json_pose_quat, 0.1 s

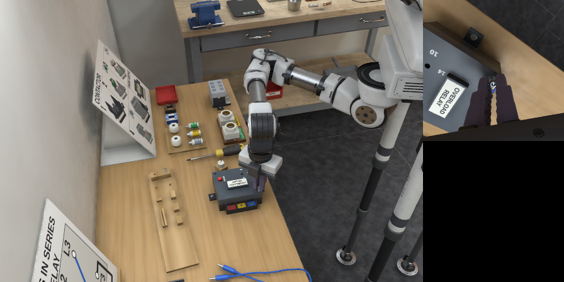R 547 215 77, 0 0 -100, -93 37 0, 8. Base. Camera 498 966 926, 17 -72 -67, -98 -18 -6
{"arm": {"position": [0.547, 0.215, 0.077], "rotation": [0.001, -0.562, 0.827, -0.001], "gripper": 0.008}, "base": [0.000, 0.000, 0.000]}

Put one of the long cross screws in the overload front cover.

{"arm": {"position": [0.547, 0.215, 0.072], "gripper": 0.000}}
